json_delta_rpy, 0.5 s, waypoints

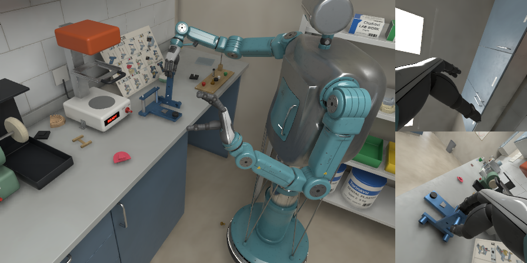R 570 -394 1064, 5 6 -100, 50 86 8, 25, tips 16 25 124, 24 65 125, 7 65 125. L 497 217 1236, 97 -6 22, 23 8 -97, 96, tips 15 12 123, 21 -106 124, 4 -106 125. Base. Camera 567 929 1703, -9 -79 -60, -100 7 6

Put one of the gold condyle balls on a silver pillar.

{"right": {"position": {"x": 0.1, "y": 0.0, "z": -1.7}, "rotation": {"roll": 0.0, "pitch": -0.1, "yaw": 0.0}, "grip": 0.32, "thumb": {"thumb_x": 0.0, "thumb_y": -3.2, "thumb_z": 0.4}, "index": {"index_x": 0.1, "index_y": 3.4, "index_z": 0.2}, "middle": {"middle_x": 0.1, "middle_y": 3.3, "middle_z": 0.4}}, "left": {"position": {"x": -0.3, "y": 0.4, "z": 0.1}}, "base": {"forward": 0.0, "left": -0.1, "turn_left": 0.0}}
